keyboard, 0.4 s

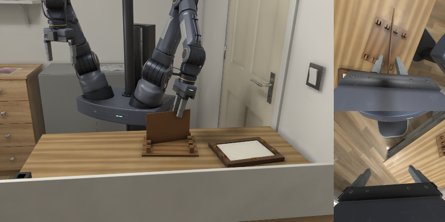R -419 238 1198, 0 100 0, 92 0 -40, 110. L 49 415 1088, -24 97 -9, -34 0 94, 34. Base. Camera 547, 1 35 94, 100 -2 0

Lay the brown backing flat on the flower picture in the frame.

L> x34
